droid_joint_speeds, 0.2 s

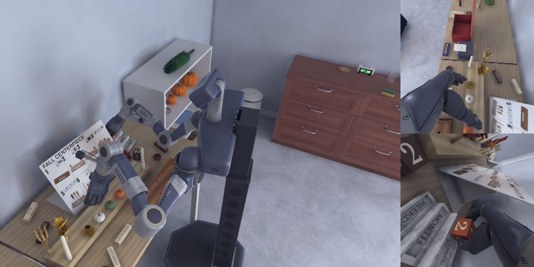R joints 1 51 28 59 24 -89 -119, 669 -233 97, 57 -5 -82, 6 100 -1, 41, tips 15 17 124, 24 73 125, 7 73 125, -10 43 56, -22 42 51. L joints 73 96 -63 106 -99 104 -34, 468 347 315, 54 -36 -76, 17 -84 51, 96, tips 15 12 123, 21 -106 124, 4 -106 125, -13 -107 122, -28 -104 102. Torso joints 545. Base. Camera -110 1147 1355, 13 -77 -63, -97 -22 6

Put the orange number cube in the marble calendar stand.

[0.00, 0.00, 0.00, -0.02, 0.00, 0.02, -0.01, 0.73, 0.000, 0.000, 0.000, 0.000, 0.000, 0.000, 0.000, 0.000, 0.000, 0.000, 0.000, 0.000, 0.000, 0.000, 0.000, 0.00, 0.00, 0.00, 0.00, 0.00, 0.00, 0.00, 0.00, 0.000, 0.000, 0.000, 0.000, 0.000, 0.000, 0.000, 0.000, 0.000, 0.000, 0.000, 0.000, 0.000, 0.000, 0.000, 0.000, 0.000, 0.000, 0.00]
